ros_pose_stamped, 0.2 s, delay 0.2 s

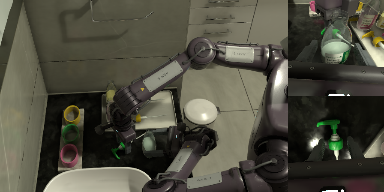R 571 52 829, 0 0 -100, 78 -62 0, 50. L 471 36 869, 93 15 -34, 15 -99 -1, 82. Base. Camera 225 827 2014, 22 -64 -73, -94 -33 0
right_pose: {position: {x: 0.5711, y: 0.0516, z: 0.8293}, orientation: {x: -0.901, y: -0.435, z: -0.001, w: 0.001}}
right_gripper: {position: 0.0496}
left_pose: {position: {x: 0.4713, y: 0.0363, z: 0.8685}, orientation: {x: -0.816, y: -0.062, z: -0.573, w: 0.047}}
left_gripper: {position: 0.0820}
base: {forward: 0.0000, left: 0.0000, turn_left: 0.000}

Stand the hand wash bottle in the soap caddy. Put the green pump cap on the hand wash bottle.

right_pose: {position: {x: 0.5709, y: 0.0514, z: 0.8272}, orientation: {x: -0.900, y: -0.435, z: -0.002, w: 0.001}}
left_pose: {position: {x: 0.4840, y: 0.0387, z: 0.8650}, orientation: {x: -0.816, y: -0.068, z: -0.572, w: 0.051}}
base: {forward: -0.0002, left: 0.0000, turn_left: 0.000}
